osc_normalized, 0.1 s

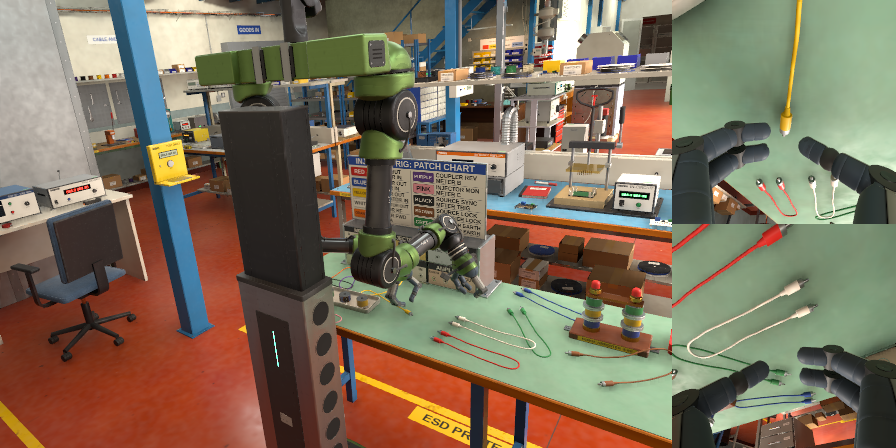R 373 -321 111, 25 -11 -96, 43 90 1, 27, tips 0 -23 129, 12 21 130, -12 22 130. L 330 -107 37, -10 -26 -96, 93 -36 0, 26, tips 0 22 129, 12 -21 131, -12 -21 131. Base. Camera -883 -846 838, 72 61 -33, 62 -78 -9

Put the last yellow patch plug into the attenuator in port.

[0.000, 0.000, 0.000, 0.000, 0.000, 0.000, 0.57, 0.000, 0.000, 0.000, 0.000, 0.000, 0.000, 0.000, 0.000, 0.000, -0.001, -0.004, -0.018, 0.000, 0.000, 0.000, 0.58, 0.000, 0.000, 0.000, 0.000, 0.000, 0.000, 0.000, 0.000, 0.000, 0.000, 0.000, 0.000]
